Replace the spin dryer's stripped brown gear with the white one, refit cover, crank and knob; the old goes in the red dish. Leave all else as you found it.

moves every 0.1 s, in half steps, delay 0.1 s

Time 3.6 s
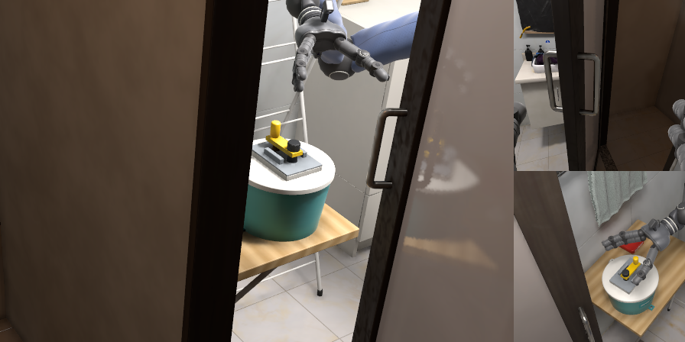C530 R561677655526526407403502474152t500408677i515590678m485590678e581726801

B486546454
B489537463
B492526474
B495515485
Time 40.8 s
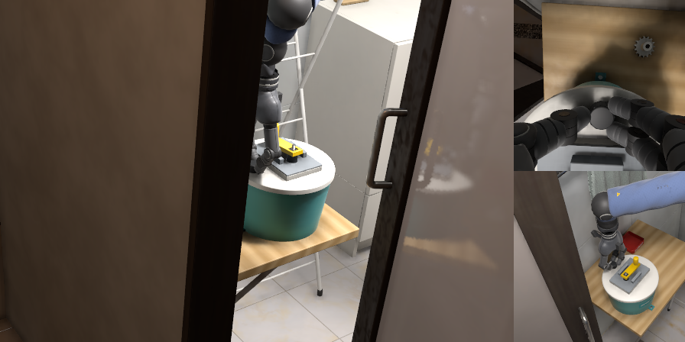C530 R521729651500600500441500581017t500479676i515519678m485519678e571603741

hold
hold
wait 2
R504500500
hold
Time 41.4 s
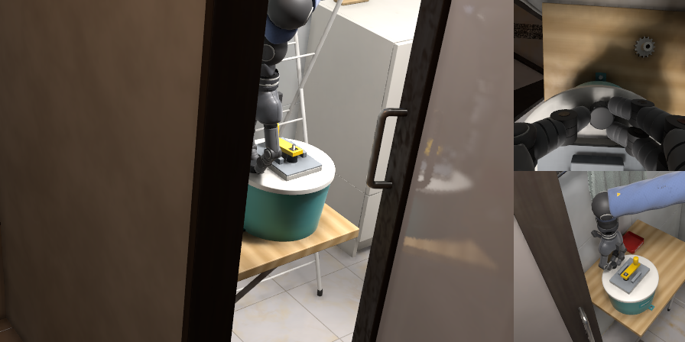C530 R521729651500600499441500581017t500479676i515519677m485519678e571603741

R502498499i500495499
Rt500508497m500493498
Rt500506498i500496499m500495499
Rt500502499i500499499m500499499
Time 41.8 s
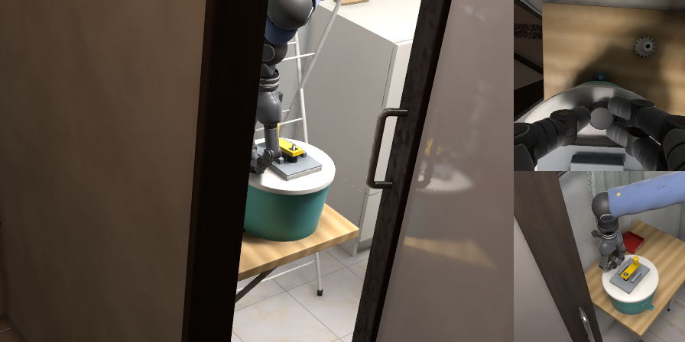C530 R521729651500600499441500581017t500479676i515519677m485519678e571603741

R502496499t500499500i500501500m500501500
R502494499t500498500i500503500m500502500
R504488499t500497500i500504500m500504500
R504476499t500495500i500505500m500506500
R504458499501504502500t500495500i500505500m500506500
R504430499502516512500
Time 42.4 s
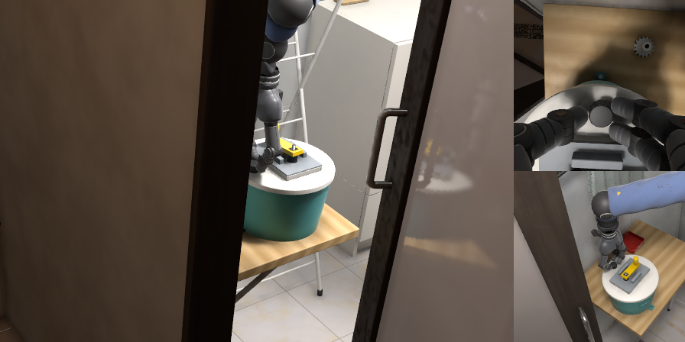C530 R521727651500600499441500581025t500475676i515522677m485523678e572602741

R509408501504528522500
R519402512501542532500e526446529
R527412526498552539500i500501501e527450539
R537442542495556543500e523466545
